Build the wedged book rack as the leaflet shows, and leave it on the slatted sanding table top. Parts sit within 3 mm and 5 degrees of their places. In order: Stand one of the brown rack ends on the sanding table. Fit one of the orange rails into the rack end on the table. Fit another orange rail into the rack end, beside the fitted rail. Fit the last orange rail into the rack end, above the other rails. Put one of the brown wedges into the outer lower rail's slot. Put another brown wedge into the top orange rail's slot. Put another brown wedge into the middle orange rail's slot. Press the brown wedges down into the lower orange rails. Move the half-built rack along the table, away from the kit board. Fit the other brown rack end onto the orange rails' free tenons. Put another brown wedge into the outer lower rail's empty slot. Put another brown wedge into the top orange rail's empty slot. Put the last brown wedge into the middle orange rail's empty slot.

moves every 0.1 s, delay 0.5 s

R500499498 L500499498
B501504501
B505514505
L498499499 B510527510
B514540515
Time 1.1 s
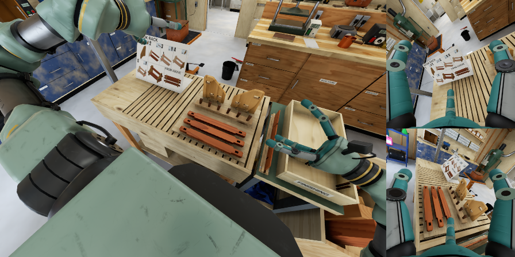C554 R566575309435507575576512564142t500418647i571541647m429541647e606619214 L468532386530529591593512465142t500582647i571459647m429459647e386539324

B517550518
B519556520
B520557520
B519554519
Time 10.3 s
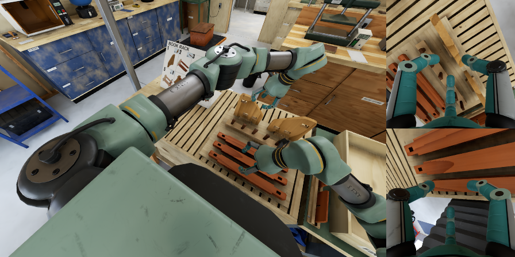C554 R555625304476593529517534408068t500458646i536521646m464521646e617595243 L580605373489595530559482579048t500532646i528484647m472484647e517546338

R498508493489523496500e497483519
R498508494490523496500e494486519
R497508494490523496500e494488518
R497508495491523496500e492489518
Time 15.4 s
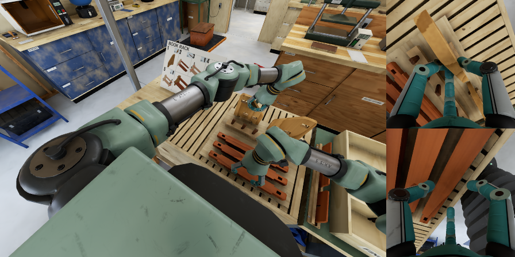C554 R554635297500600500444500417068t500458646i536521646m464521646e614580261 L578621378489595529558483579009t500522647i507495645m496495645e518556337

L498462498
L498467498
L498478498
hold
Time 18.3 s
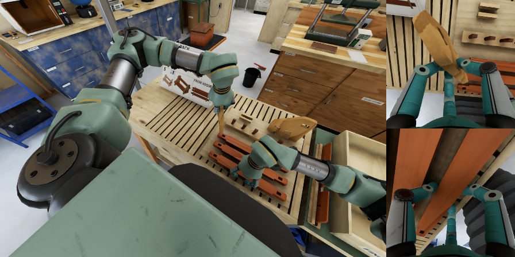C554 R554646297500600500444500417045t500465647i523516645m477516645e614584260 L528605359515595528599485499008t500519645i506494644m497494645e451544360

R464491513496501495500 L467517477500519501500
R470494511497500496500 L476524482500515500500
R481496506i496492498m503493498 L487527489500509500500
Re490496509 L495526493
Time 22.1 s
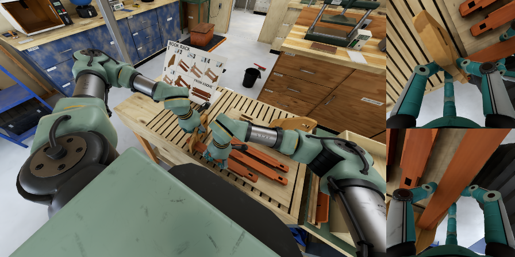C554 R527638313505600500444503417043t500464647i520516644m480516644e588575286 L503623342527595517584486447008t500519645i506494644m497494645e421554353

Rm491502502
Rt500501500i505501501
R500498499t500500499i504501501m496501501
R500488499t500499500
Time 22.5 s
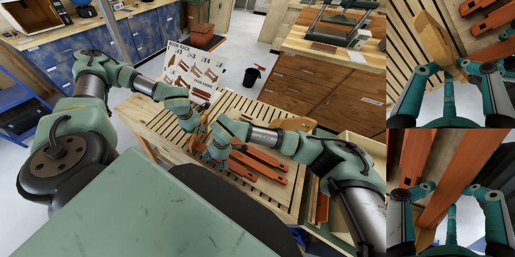C554 R527639313504600500444503417051t500460647i524518644m476518644e589576285 L503623342527595517584486447008t500519645i507494644m497494645e421554352

R503478499t500499500
R517475499
R534481498500500501500
R552490497500500502500
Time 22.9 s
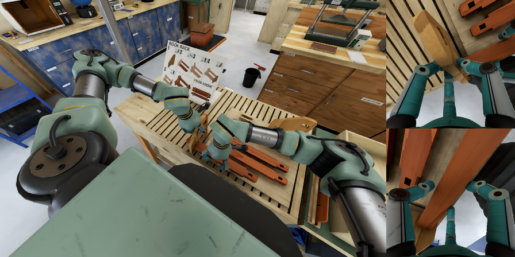C554 R527639313504600500444503417065t500459647i534520646m466520646e588576285 L503623342527595517584486447008t500519645i507494644m497494645e421554353

R563497497
R567501497500500502500
R565502497500500502500
R555502498500500502500
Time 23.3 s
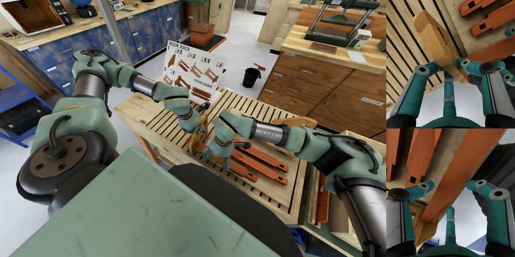C554 R529633313504600500444503417068t500458647i536521647m464521647e590573286 L503623342527595517584486447008t500519645i507494644m497494645e422554352

R543501498
R527500498500500501500
hold
hold
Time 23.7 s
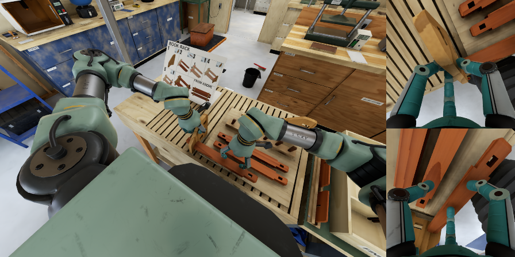C554 R548632313502600500444501417068t500458647i536521647m464521647e604570277 L503623342527595517584486447008t500519645i507494644m497494645e421554353

hold
hold
hold
R500509499i499500500m501499500
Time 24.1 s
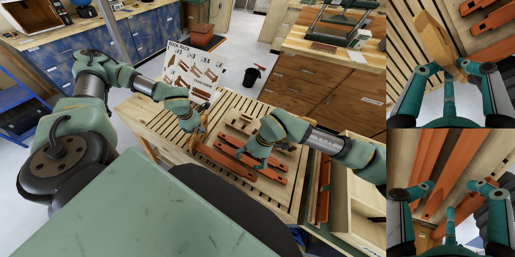C554 R561633312500600500444500417068t500458647i536521647m464521647e614569267 L503623342527595517584486447008t500519645i507494644m497494645e421554353

R500519499t500504500i494497499m506497499
R499527499500499500500t500502500i499499500m501499500
R499529499t500505499i495497499m505497499
R499527499t500499500i502501500m498501500
R500523499t500499500
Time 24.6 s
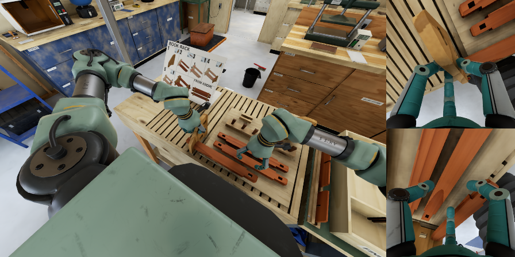C554 R562633312500600500444500417068t500458647i536521647m464521647e615568267 L503623342527595517584486447008t500519645i507494644m497494645e421554353

R500515499
hold
hold
Rt500504500i497498500m503498500
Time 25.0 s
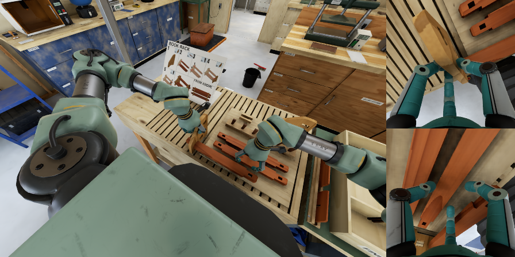C554 R562641312500600500444500417059t500461646i532519646m468518646e614573266 L503623342527595517584486447008t500519645i507494644m497494645e421554353

Rt500511500i490494500m510494500
Rt500511500
Rt500498500i490494500m507496500
R500501499t500503499i498498499m502498499
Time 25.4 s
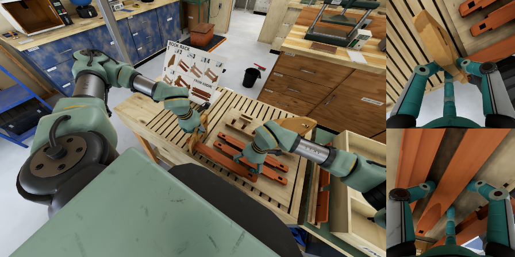C554 R562646312500600500445500417064t500460646i535520646m466520646e613577265 L503623342527595517584486447008t500519645i507494644m497494645e421554353

Rt500509497i495495497m505495497
Rt500515496i492493496m509493496
Rt500515496i491492496m509492496
R500498499t500513497i492491497m508491497
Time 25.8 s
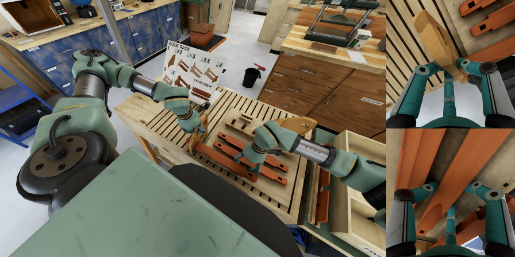C554 R562646312500600500445500417052t500465647i529518647m471518647e613577265 L503623342527595517584486447008t500519645i507494644m497494645e421554353

R500490499i495491497m505490497
R499481499i496490498m504490498
R493471501499500499500
R485468503498500498500t500514496i498490498m503490498
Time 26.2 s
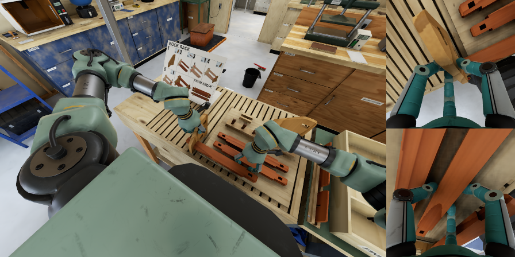C554 R562646312500600500444500417046t500465646i525517645m476517645e613577265 L503623342527595517584486447008t500519645i507494644m497494645e421554353

R473473506496499496500
R465482508495499494500i492494497m508493497
R464489508495499494500
R469493507496499495500
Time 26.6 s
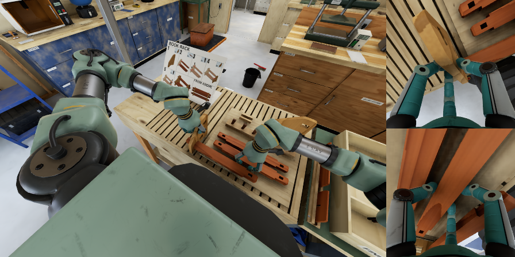C554 R562643312500600500445500417044t500465647i523515645m477515645e613576266 L503623342527595517584486447008t500519645i507494644m497494645e421554353

R481496504i495492497m505493497
R491498501
Ri497491497m503492497
hold
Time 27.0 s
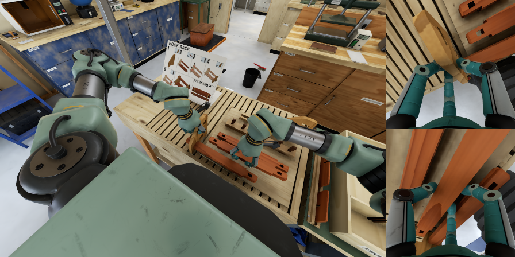C554 R554635314505600496445499416043t500465647i522516645m479515645e608570273 L503623342527595517584486447008t500519645i507494644m497494645e421554353

hold
Ri498491498m502491498
hold
hold
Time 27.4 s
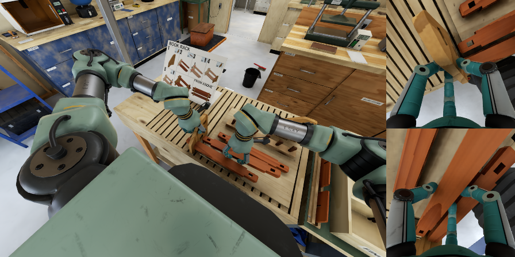C554 R548634315508599493446499416041t500465647i519516644m481516644e601568280 L503623342527595517584486447008t500519645i507494644m497494645e421554352

hold
R500499499
hold
Ri499490498m501491498
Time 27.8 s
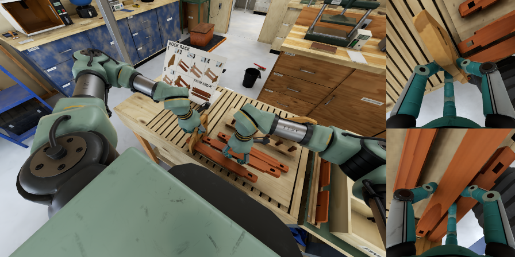C554 R547634316508599493446499416041t500465647i520516644m480515644e600568280 L503623342527595517584486447008t500519645i507494644m497494645e421554352

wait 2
R497499502502499498500
R493499505504499497500e492503505
R490500507504499497500
R489500507i496494498m505494498
R486501508501500499500
R484501510
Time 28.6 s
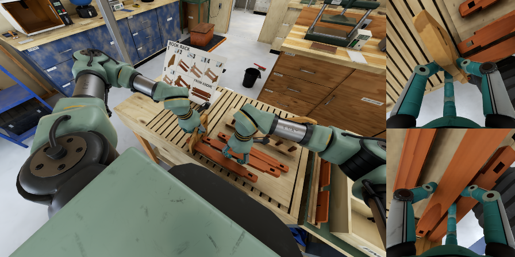C554 R547635316508599493446499416041t500465647i520515644m480515644e600568280 L503623342527595517584486447008t500519645i507494644m497494645e421554352

R479501512
R476502515
R477501514
R481502511t500510497i497494498m503495498
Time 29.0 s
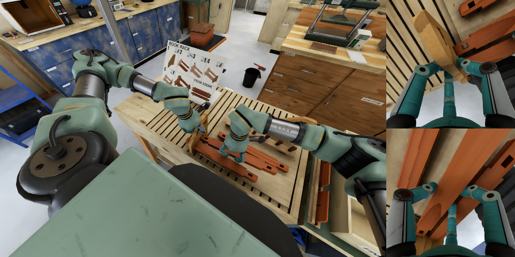C554 R544635318511599497447503416041t500465647i520516644m481516644e597568282 L503623342527595517584486447008t500519645i507494644m497494645e421554352

R488500506t500503499i499498499m501498499
R494500502t500499500i501500500m499500500
Rt500498500i502501500m497501501
Rt500498500i503502500m495502501
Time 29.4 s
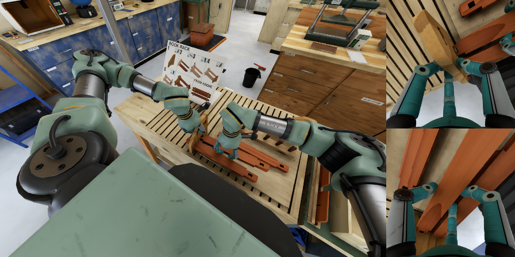C554 R538636322511599497446504416041t500465647i519516644m481516644e591569286 L503623342527595517584486447008t500519645i507494644m497494645e421554352

Rt500497500i504502501m494503501
Rt500494500i511504502m485506502
Rt500496500i511503502m482507502
Rt500500499i510502501m481507502
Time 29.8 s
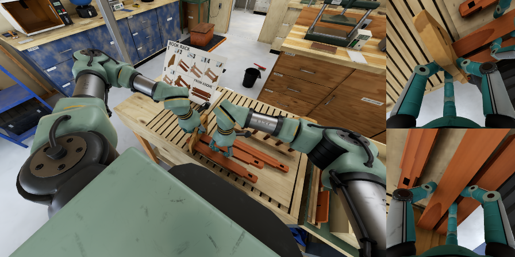C554 R534636325511599497446504416042t500463647i520516644m482516644e586569288 L503623342527595517584486447008t500519645i507494644m497494645e421554352

Rm484507501
R500498499t500501500i504501500m487507501
R500489499m490507501
R503479499t500499500
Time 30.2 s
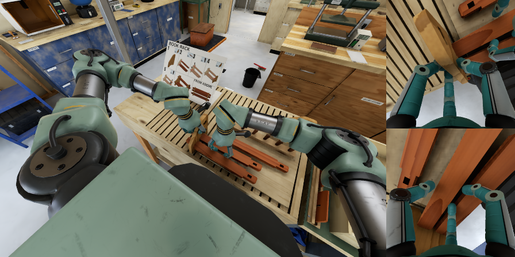C554 R534636325511599497446504416055t500458647i527519646m474517645e586569289 L503623342527595517583486447008t500520646i507494644m497494645e421554353

R516476499500500501500m496505501
R533480499501500503500m501502500
R551489500501501505500m507497500
R562496500502501506500m508496500
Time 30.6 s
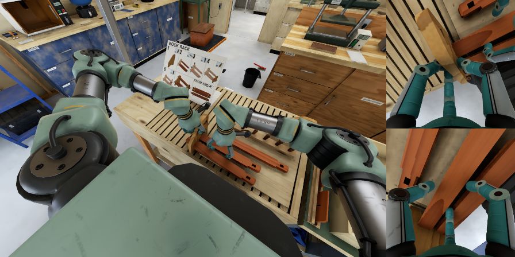C554 R534636325511599497446504416069t500459647i535521646m460520646e586569289 L503623342527595517583486447008t500520646i507494644m497494645e421554353

R567500500502501506500m507496500
R565502500502501506500
R555502500501501505500
R543502500501501504500
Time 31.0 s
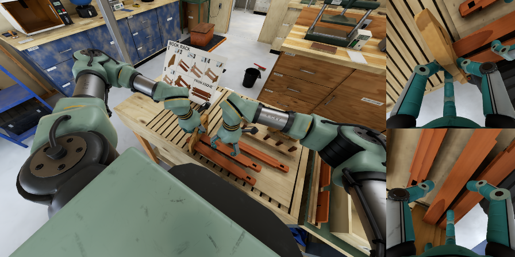C554 R540630325510599498446503416074t500458646i536521646m456525647e590565287 L503623342527595517583486447008t500520646i507494644m497494645e422554352

R526501500
hold
hold
hold
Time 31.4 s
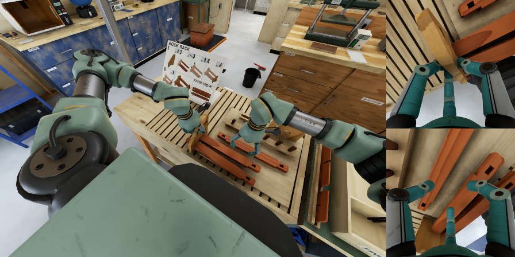C554 R560630326503600499445501416068t500458646i536521646m463521647e605565277 L503623342527595517583486447008t500520646i507494644m497494645e421554353

R500499499
hold
R500505499 L498504500
R500516499 L496503501498499499500
